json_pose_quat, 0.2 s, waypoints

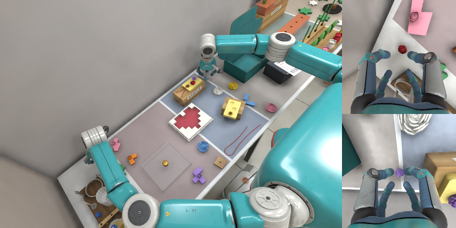R 615 -131 43, 10 -13 -99, 77 64 -1, 32, tips 0 -23 123, 23 0 123, 0 23 123, -23 0 123. L 614 533 60, 28 20 -94, -10 -97 -24, 52, tips 0 33 123, 33 0 123, 0 -33 123, -32 0 123. Base. Camera 110 453 822, 48 -30 -82, -67 -74 -12
{"right": {"position": [0.615, -0.131, 0.043], "rotation": [0.071, 0.421, 0.903, -0.037], "gripper": 0.032, "thumb": [0.000, -0.023, 0.123], "index": [0.023, 0.000, 0.123], "middle": [0.000, 0.023, 0.123], "ring": [-0.023, 0.000, 0.123]}, "left": {"position": [0.614, 0.533, 0.060], "rotation": [0.113, -0.982, 0.068, -0.135], "gripper": 0.052, "thumb": [0.000, 0.033, 0.123], "index": [0.033, 0.000, 0.123], "middle": [0.000, -0.033, 0.123], "ring": [-0.032, 0.000, 0.123]}, "base": [0.000, 0.000, 0.000]}

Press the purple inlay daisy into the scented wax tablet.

{"right": {"position": [0.617, -0.132, 0.026], "rotation": [0.072, 0.422, 0.903, -0.036], "thumb": [0.000, -0.022, 0.123], "index": [0.022, 0.000, 0.123], "middle": [0.000, 0.024, 0.123], "ring": [-0.022, 0.000, 0.123]}, "left": {"middle": [0.000, -0.032, 0.123]}}
